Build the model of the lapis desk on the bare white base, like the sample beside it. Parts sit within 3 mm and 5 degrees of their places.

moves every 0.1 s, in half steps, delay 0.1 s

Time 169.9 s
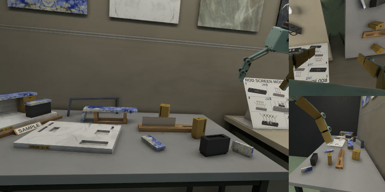C510 R634512442491592538401487510176e642321373

hold
R494506493498496499500
R485512480496490498460
R471524463492482499460
R459534445487472499460
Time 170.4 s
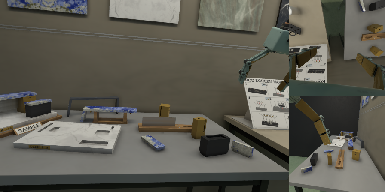C510 R632513439490593536401488506161e642322374

R450544434484466497460
R445548427482464496460
R442552424482464496460
R442554424481464498460
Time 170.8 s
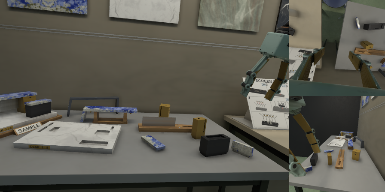C510 R622521426486596523402490484103e637325378

R442556424481462498460
R444556423481462498460
R444558423481462498465
R443560422480462500500
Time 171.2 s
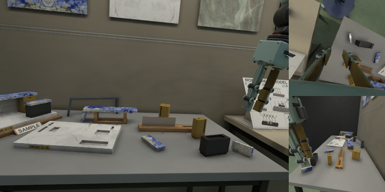C510 R610532412485599508409490461045e627331386

R444564425480464500500
R447566426483466499500
R458560442487474499500
R474546464491486500500
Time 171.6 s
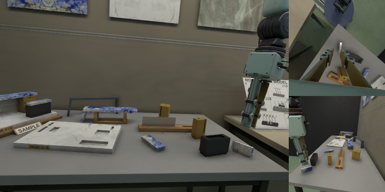C510 R599544397487599493421486441032e613341395

R489530484495494502500
R498518495
R498510499
hold
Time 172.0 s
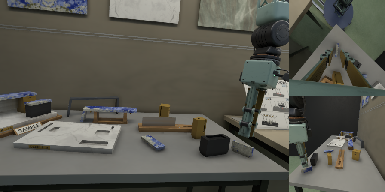C510 R596550394488599490424484438032e607348401

hold
hold
R499518497
R495536496
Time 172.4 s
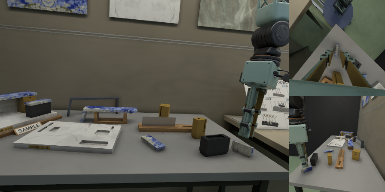C510 R596551394487599490424484438032e607349403

R492550494
R492550494
R495540496
R497528501
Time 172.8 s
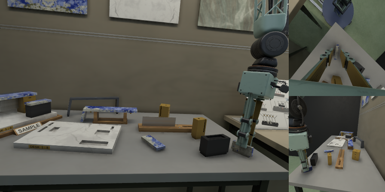C510 R595560393487599489424483438032e603358409

R500512500
hold
hold
R500498500500500500468
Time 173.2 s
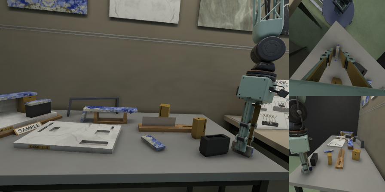C510 R595563393487599490424484438032e602362412

hold
hold
hold
hold
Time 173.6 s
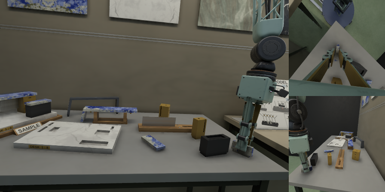C510 R595563393487599489424484438011e602362412

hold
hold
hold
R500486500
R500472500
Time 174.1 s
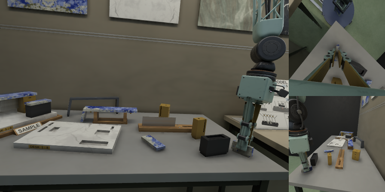C510 R595562393487599489424483438011e602361411

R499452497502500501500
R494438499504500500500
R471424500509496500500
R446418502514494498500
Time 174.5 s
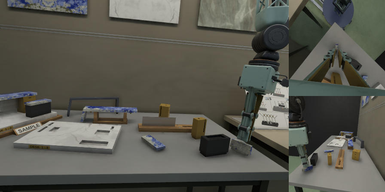C510 R594552393487599492424485437011e604352404

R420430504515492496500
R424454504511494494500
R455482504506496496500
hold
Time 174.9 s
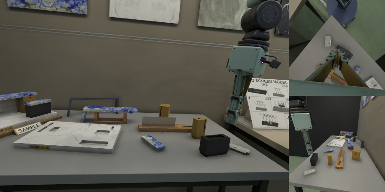C510 R580539394491600501426494433000e595338384

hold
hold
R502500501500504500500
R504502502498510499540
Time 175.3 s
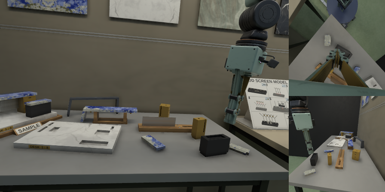C510 R579539394491600501426494433000e593337383

R505502502496516498540
R509504504496522498540
R512504503494524499540
R512504503494526499540
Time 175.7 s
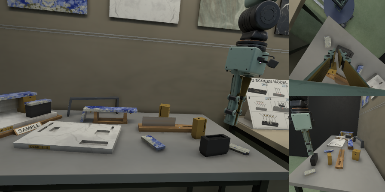C510 R581540395491600500417493444025e594338384

R511504505494526499540
R510504502495526498540
R510504502495528498537
R512506503495528498500
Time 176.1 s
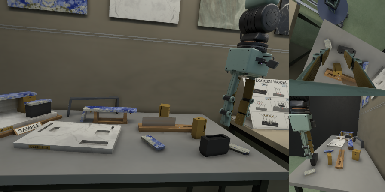C510 R583541395492600498408491462083e596339386

R513506506494530499500
R513506506492534499500
R514506504492536499500
R515508505493538497500
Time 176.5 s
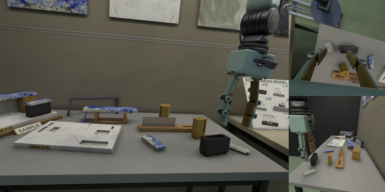C510 R586542396491599495402490484091e599340389

R516508507493538497500
R515508506492538499500
R514510504492538499500
R515510505493540497500
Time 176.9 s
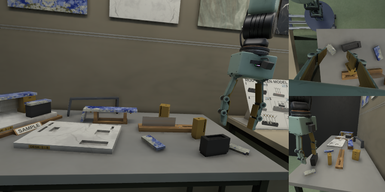C510 R589544397490599492401492512091e602342393

R515510505493540497500
R515510505492538499500
R515512505492538499500
R515514505494538499500
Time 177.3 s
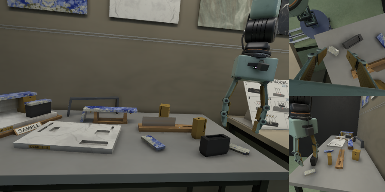C510 R592546398489599489407494536091e604344396

R515516505495538498500
R515518505493538497500
R513520506492538499500
R512524503494534499500
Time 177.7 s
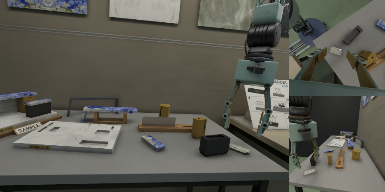C510 R595549399487598487420498561091e608347401

R510528502496524498500
R503528499498514499500
R500524500
R500516500
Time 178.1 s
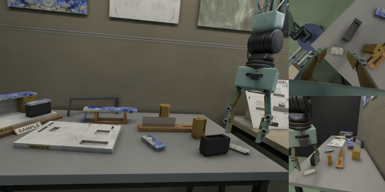C510 R596555399486598486431500573091e610353407

hold
hold
hold
R500500500
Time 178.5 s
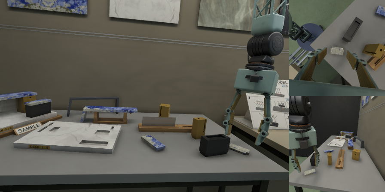C510 R597556399486598487431500572091e609355409

hold
hold
R498514499
R496528498
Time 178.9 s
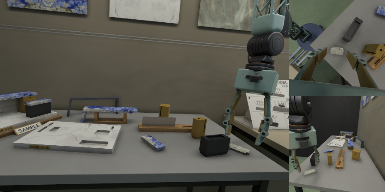C510 R597556399486598487431500572091e609355409

R496540498
R496540498
R496532498
R498522499
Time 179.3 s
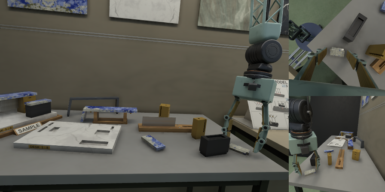C510 R596564399486598486431500572091e607362414

R500510500
hold
hold
R500498500500500500466
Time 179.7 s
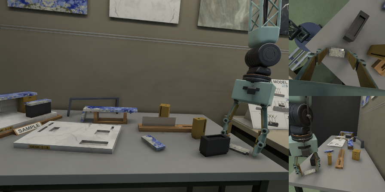C510 R596566399486598487431500572091e606365416

hold
hold
hold
hold
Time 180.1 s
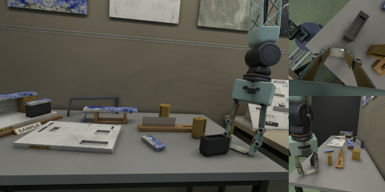C510 R596566399486598486431500572070e606365416

hold
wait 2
R501490498
R501478498
R500462500
